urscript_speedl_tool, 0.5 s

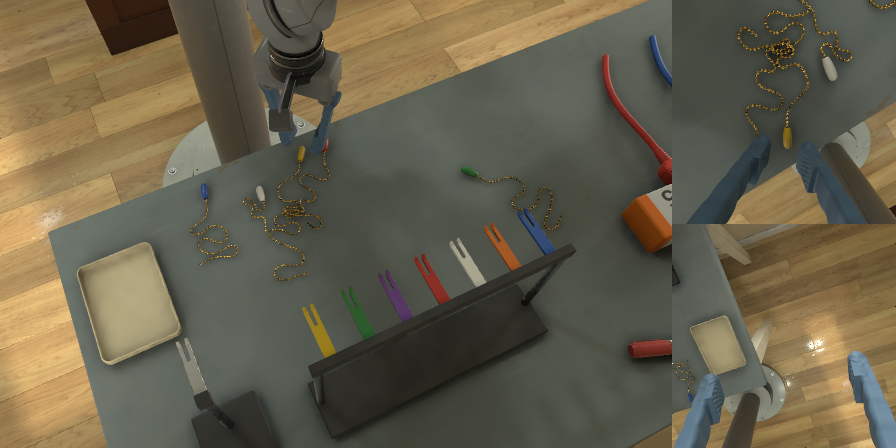R -430 445 185, 0 100 0, -96 0 -28, 124. L -49 689 492, -1 100 0, -94 -1 33, 28. Camera 732, 0 89 46, 100 0 0

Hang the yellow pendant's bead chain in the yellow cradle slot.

speedl(in_tool([0.000, 0.000, 0.000, 0.00, 0.00, 0.00]), a=5) # right
rq_move(0) # right
speedl(in_tool([0.001, -0.001, 0.001, 0.01, -0.01, -0.08]), a=5) # left
rq_move(215) # left
